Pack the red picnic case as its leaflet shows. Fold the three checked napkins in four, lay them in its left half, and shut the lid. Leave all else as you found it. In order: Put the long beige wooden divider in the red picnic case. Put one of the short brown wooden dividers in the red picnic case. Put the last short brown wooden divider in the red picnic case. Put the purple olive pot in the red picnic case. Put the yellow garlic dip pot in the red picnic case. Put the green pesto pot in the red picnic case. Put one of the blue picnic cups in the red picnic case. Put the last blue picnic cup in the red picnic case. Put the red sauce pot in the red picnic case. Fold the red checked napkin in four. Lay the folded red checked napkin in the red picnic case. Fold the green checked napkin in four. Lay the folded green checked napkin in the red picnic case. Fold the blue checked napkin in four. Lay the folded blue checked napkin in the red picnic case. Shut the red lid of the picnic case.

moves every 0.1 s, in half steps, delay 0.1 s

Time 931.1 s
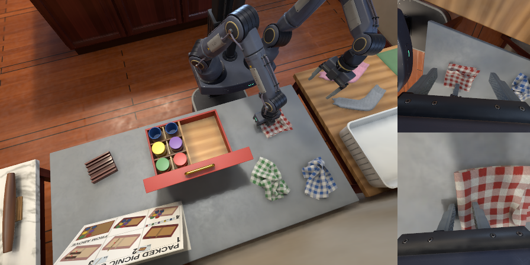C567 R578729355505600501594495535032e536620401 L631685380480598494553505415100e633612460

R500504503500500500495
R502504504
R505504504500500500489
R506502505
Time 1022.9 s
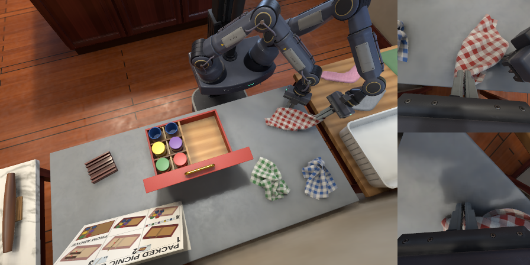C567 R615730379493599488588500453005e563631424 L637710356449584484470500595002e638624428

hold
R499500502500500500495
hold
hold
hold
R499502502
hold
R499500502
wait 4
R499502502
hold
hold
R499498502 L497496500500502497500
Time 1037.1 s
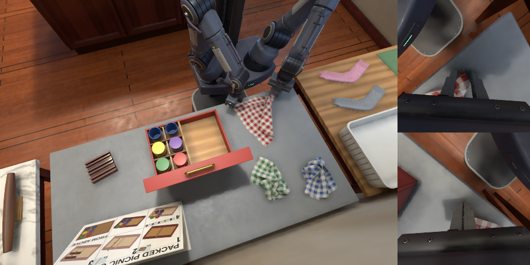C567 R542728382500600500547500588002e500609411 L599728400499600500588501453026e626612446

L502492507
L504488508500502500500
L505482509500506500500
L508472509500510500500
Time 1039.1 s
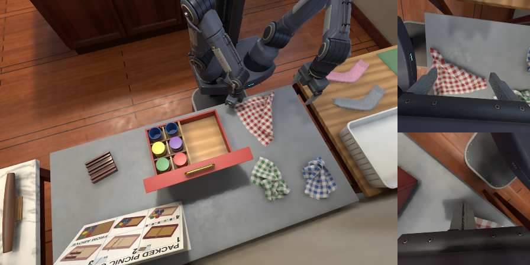C567 R542728382500600500547500588002e500609411 L608680370500600501530501405100e627612445

L498496499
hold
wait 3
R500500503
R502500501
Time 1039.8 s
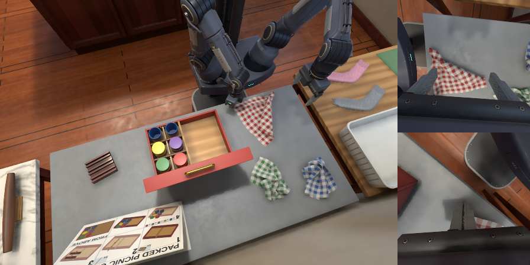C567 R542728382500600500547500588002e500609411 L608680370500600501530501405100e627612445

hold
hold
hold
L497504498500496500500
L492508491500492500460
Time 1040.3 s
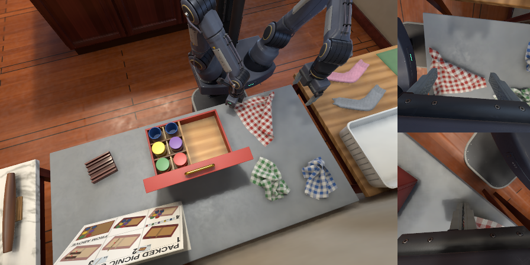C567 R542728382500600500547500588002e500609411 L608680370500600501531501405100e627612445

L485516483500486500460
L480522480500478500460
L475528473500470500460
L473534466498466499460
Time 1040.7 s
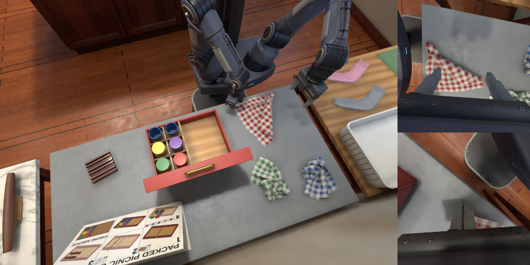C567 R542728382500600500547500588002e500609411 L605684366500600501543501410071e625614439

L472536465498466499474
L470534464499466502500
L470536464499464502500
L470536464500464500500
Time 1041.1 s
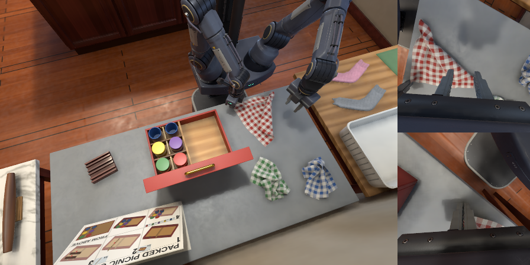C567 R542728382500600500547500588002e500609411 L598692358500600500565501424038e621616429

L469534465500466500500
L470536464498466499500
L472536465498464499500
L472536465499464502500
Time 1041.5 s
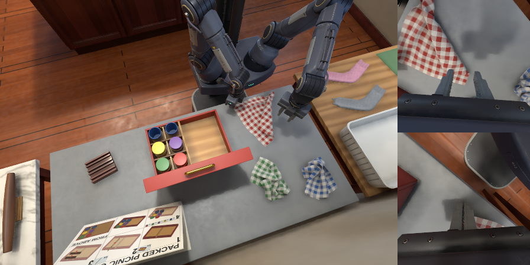C567 R542728382500600500547500588002e500609411 L592700349500600500583500444038e615620419

L469534465499466502500
L470536464498464499500
L473536466498468499500
L474540469499470502500
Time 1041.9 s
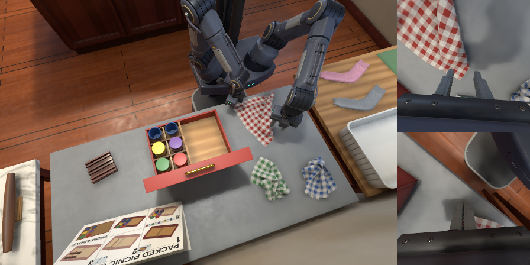C567 R542728382500600500547500588002e500609411 L586708341500600500595500468038e609625411

L478540473499474502500
L480542477500478500500
L484542482500484500500
L486542486497488500500
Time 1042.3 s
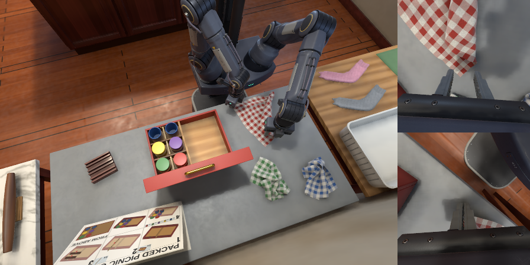C567 R542728382500600500547500588002e500609411 L581718335500600501599500485038e604631404

L492540491497492500500
L495536493500494500500
L498528496
L498520499
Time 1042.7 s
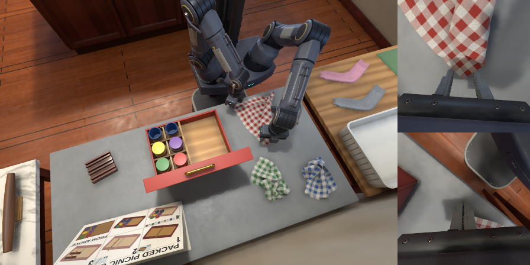C567 R542728382500600500547500588002e500609411 L579726333500600500600500491038e602635400

L499514502
L500506503
L500502503
hold
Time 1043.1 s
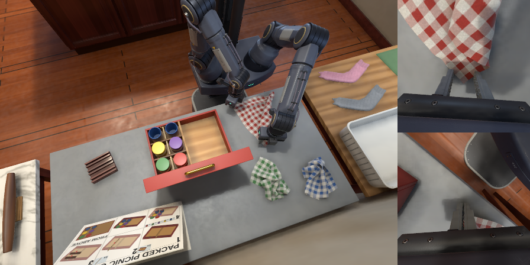C567 R542728382500600500547500588002e500609411 L579729333500600500600500491038e602636399

hold
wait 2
L499502502
L500506500
L502506501
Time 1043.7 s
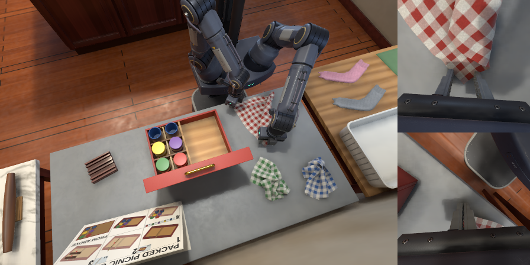C567 R542728382500600500547500588002e500609411 L579730333500600500600500491038e602636399

L500506503
hold
L500506503500500500493
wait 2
L500506503500500500504
L500504503
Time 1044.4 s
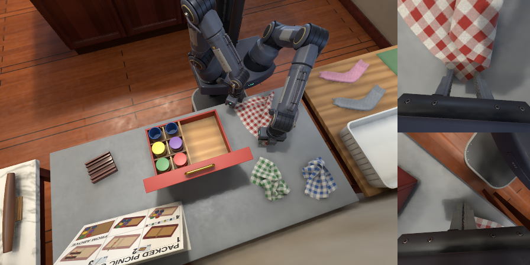C567 R542728382500600500547500588002e500609411 L579730333500600500600500491031e602636399

hold
L500504503500500500495
hold
L502506504500500500494
hold
L500504503
hold
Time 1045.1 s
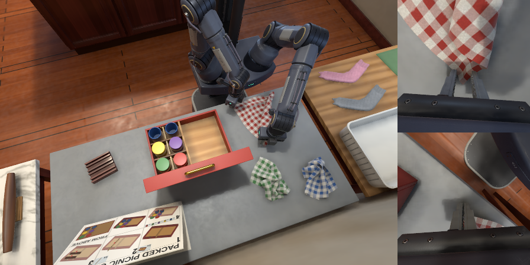C567 R542728382500600500547500588002e500609411 L579730333500600500600500491026e602636399

L500506503500500500494
hold
hold
L502504504
L502504504500500500495
